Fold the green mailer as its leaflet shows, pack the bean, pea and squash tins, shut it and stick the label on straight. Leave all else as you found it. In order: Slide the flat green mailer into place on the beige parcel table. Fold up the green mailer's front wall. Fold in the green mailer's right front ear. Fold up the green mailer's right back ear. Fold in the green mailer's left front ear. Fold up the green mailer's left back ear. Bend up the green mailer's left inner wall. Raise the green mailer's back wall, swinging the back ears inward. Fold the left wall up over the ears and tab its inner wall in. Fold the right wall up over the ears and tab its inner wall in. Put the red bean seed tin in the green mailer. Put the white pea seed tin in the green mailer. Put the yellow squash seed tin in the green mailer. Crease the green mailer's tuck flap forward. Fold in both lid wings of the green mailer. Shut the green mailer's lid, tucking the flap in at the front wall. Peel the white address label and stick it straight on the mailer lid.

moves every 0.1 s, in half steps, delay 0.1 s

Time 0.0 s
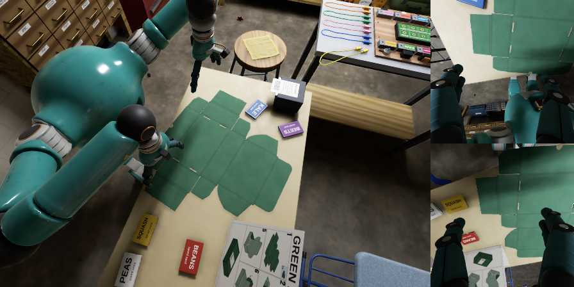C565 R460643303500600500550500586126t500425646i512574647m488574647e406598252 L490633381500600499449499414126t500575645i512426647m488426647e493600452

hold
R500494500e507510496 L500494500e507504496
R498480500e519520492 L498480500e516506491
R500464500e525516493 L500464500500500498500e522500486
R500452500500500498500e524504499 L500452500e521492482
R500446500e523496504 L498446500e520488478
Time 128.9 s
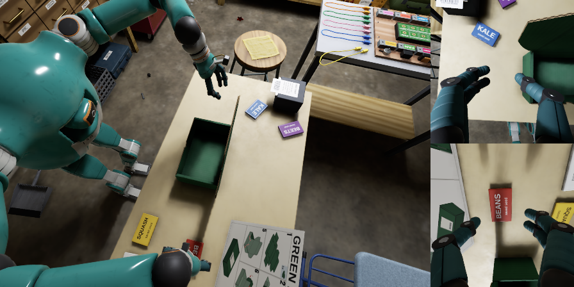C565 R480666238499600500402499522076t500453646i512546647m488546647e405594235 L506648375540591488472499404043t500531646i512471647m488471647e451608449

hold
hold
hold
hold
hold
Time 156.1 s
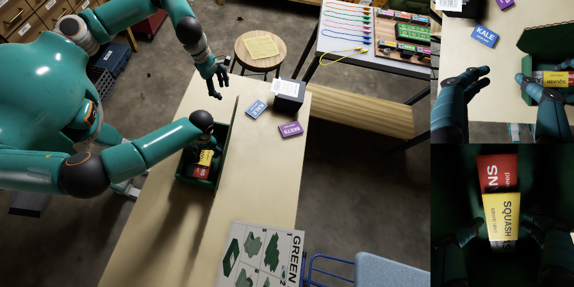C565 R487680327500600500403500523066t500458645i512541646m488541646e432599281 L504647375541590487472499404043t500531646i512471647m488471647e450607449

R500416498500498500500 L495474476511526496500
R500400488499482494500 L489452455521546494500
R495402474496464491500e473436475 L486434438531566492500
R493424454489440486500e470444461 L484424428537576489500
R491454443484422483500 L483422426538580488500
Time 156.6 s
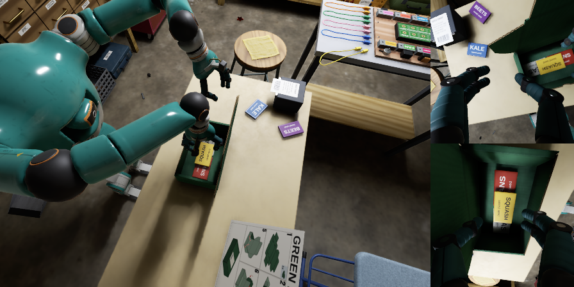C565 R487657321507600497400507497067t500457645i512541646m488541646e426585275 L501633362541590488433521429043t500531646i512471647m488471647e455601438

R492480438480414482500 L483420426539582490500
R492494436476414482500 L483420424539582490500
R490502437476414482500 L483422426537578489500
R490506439474414483500 L484428432535574489500
R490520439473416485500e463500438 L488446449527556493500
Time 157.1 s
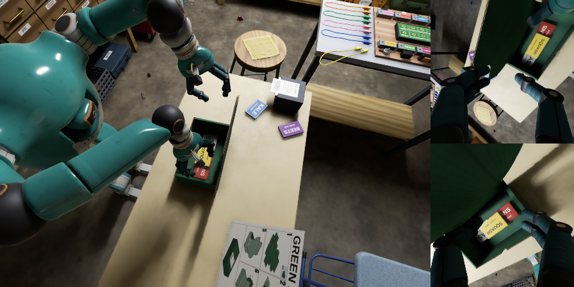C565 R485654304529595491435513425067t500457645i512541646m488541646e417581257 L497612342541590489409542502043t500531646i512471647m488471647e457589416

R491534443471422485500e467504447 L491464467517536495500
R493538456475442489500 L497484486508518498500
R497530472482464493500
R500516488491482498500 L502500502
hold
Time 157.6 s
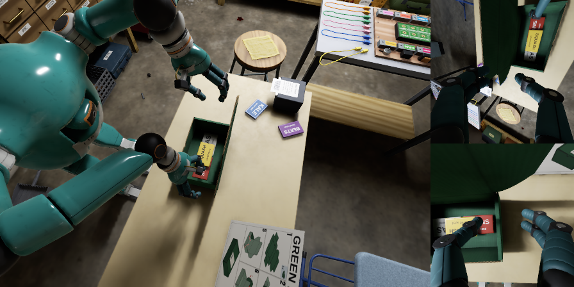C565 R484662294541591491477500403067t500457645i512541646m488541646e412583248 L496608338541591489412542521043t500531646i512471647m488471647e456586411

R500500500
hold
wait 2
B495501500
B484504499
B471508499
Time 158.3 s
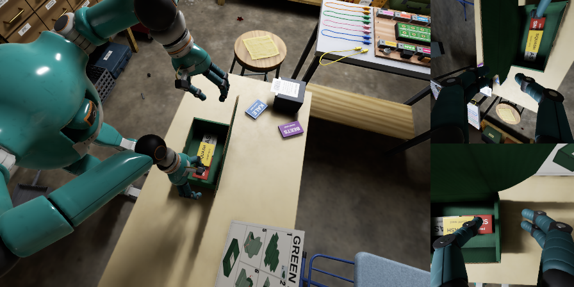C565 R483662295541591491477500403067t500457645i512541646m488541646e409583249 L495608338541591489412542521043t500531646i512471647m488471647e454586412

B465510499
B469509499
B484505499
hold
hold
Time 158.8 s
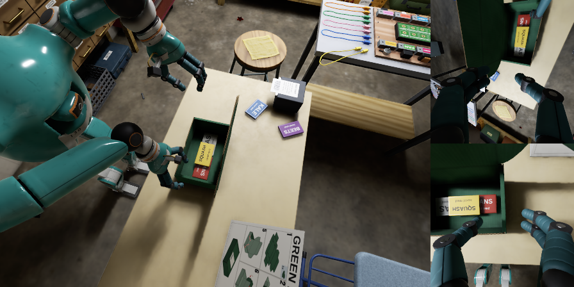C565 R469661302542590490477500403067t500457645i512541646m488541646e398583255 L481607346542590489412543521043t500531646i512471647m488471647e443586418

hold
hold
hold
R500500500
hold
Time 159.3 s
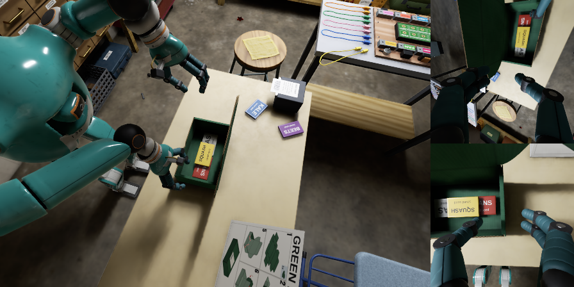C565 R471662301541591490477500403067t500457645i512541646m488541646e399583255 L483608345541590489412543521043t500531646i512471647m488471647e444586418

hold
hold
R498502498t500504500i500497500m500497500 L512498489
R498506498t500512500i500488500m500488500 L529498474
R497508496t500505500i500497500m500497500 L553496451
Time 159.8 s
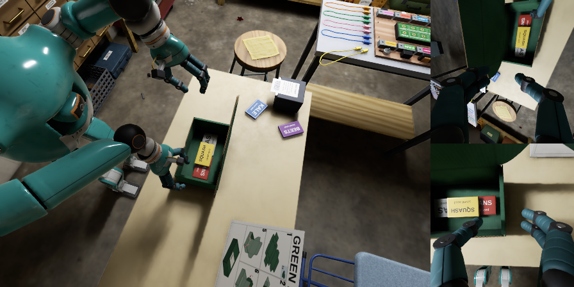C565 R471662301541591490477500403064t500459645i512540646m488540647e399583255 L485607343541591489412542521043t500531646i512471647m488471647e444586414

R495506497500502500500t500505500i500496500m500496500 L573494437500502500500
Rt500503500i500497500m500497500 L576496440
Rt500505500i500495500m500495500 L570500452
Ri500495500m500495500 L562500463
Rt500505499 L552504475
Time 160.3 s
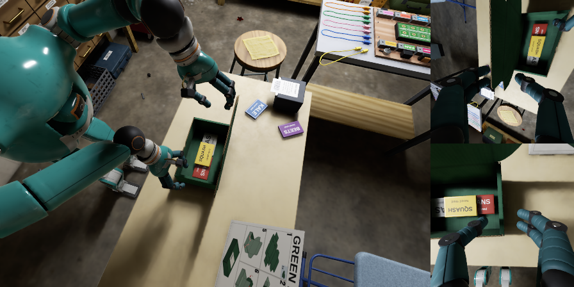C565 R470663300541591490476500403047t500468645i512532647m488532647e398583254 L503607330540591489412541522043t500531646i512471647m488471647e439585390

Rt500501500 L538504486
L519504494
L506500499
hold
hold
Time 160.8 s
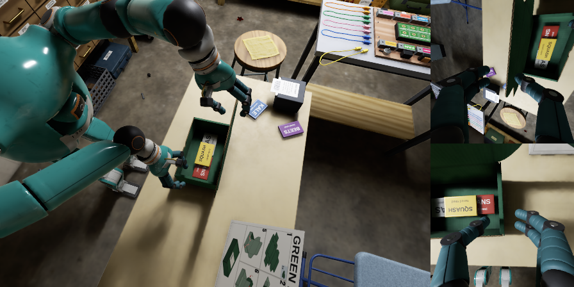C565 R470663301541591490476500403043t500470645i512530647m488530647e398583254 L509608327541591489412542522043t500531646i512471647m488471647e436585382

R502514500t500505500i500495500m500495500 L500516500t500494500i500505500m500506500
R502532500 L498534500500500502500
R502548500t500505500i500495500m500495500 L498548502501500504500t500494500i500505500
R502552500t500505500i500495500m500495500 L498554502501500504500t500494500i500505500m500506500
R502548500t500505500i500495500m500495500 L498560500501500506500t500494500i500505500m500506500
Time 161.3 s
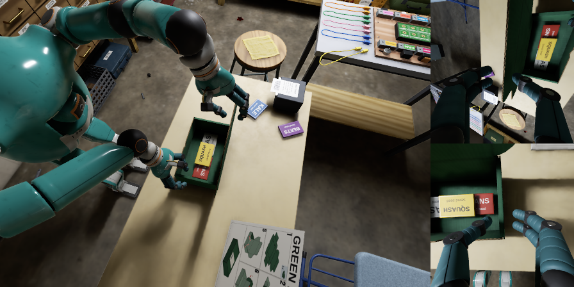C565 R470669300541591490476500403034t500474645i512525647m488525647e400586255 L509614327540591489412541522032t500525646i512475647m488476647e439588386

R502538500t500505500i500495500m500495500 L498558500t500494500i500505500m500506500
R500520500t500505500i500495500m500495500 L496550501501500504500t500494500i500505500m500506500
R500506500t500505500i500495500m500495500 L498540502t500494500i500505500m500506500
Rt500505500i500495500m500495500 L498522500500500502500t500494500i500505500m500506500
Rt500505500i500495500m500495500 L500508500t500494500i500505500m500506500
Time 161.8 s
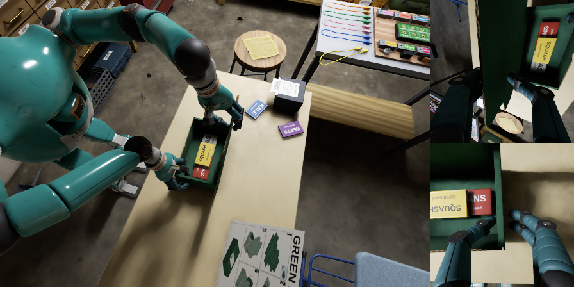C565 R471677300541591490476500403018t500483645i512518647m488517647e403591255 L508629328537592490410538522014t500515646i512483647m488485647e444596391

Rt500505500i500495500m500495500 Lt500494500i500505500m500506500
Rt500501500i500495500m500495500 Lt500494500i500505500m500506500
R500500500t500499500i500495500m500495500 Lt500494500i500505500m500506500
Ri500495500m500495500 Lt500499499i500505500m500501499
Ri500495500m500495500 Lt500500499i500505500
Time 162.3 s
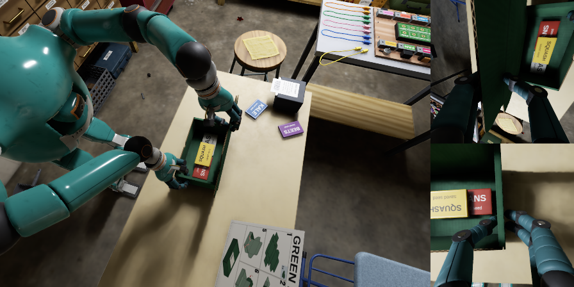C565 R471677300541591490476500403009t500485646i512511647m488511647e403591255 L508629328536593490410538522001t500508646i512489647m488491648e444596391

Rt500502499i500499499m500499499 Lt500486493i500509496m500513494
Rt500515494i500491495m500490495 Lt500473485i500517491m500522490
Rt500527486i500482490m500481490 L500500500500500498500t500465476i500524485m500528484
Rt500533479i500475485m500474485 L500502500497500486500t500467477m500528484
Rt500531480i500475486 L500504502493500473500i500525486
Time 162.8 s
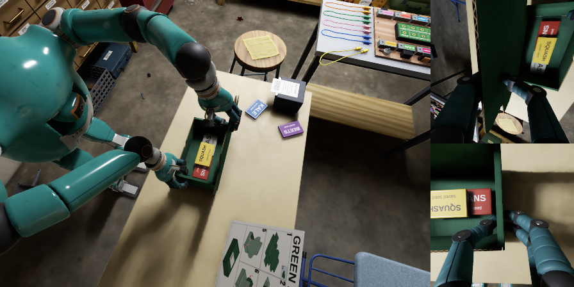C565 R471677300541591490476500403003t500488645i512508646m488508646e403591255 L508629327540591490411541522000t500506645i512492646m488492647e445596393

L502506502490500459500
L504510501486500450500t500469479m500529484
L504512501485500444500
L506514501484500442500
L506516501484500442500
